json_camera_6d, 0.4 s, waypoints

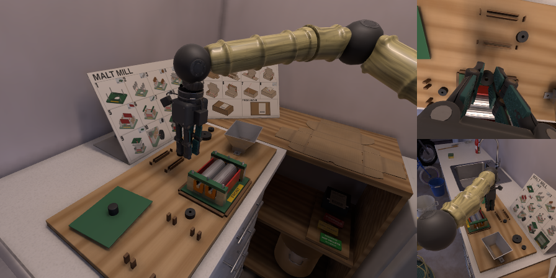R -58 26 626, -9 86 50, 65 -33 68, 20. Base. Camera 1363, 9 -86 -50
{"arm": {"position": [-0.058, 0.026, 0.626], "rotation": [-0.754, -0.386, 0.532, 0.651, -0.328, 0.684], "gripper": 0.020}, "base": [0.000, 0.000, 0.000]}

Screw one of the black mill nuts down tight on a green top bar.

{"arm": {"position": [0.012, 0.011, 0.645], "rotation": [-0.992, -0.119, 0.036, 0.091, -0.493, 0.865], "gripper": 0.001}, "base": [0.000, 0.000, 0.000]}
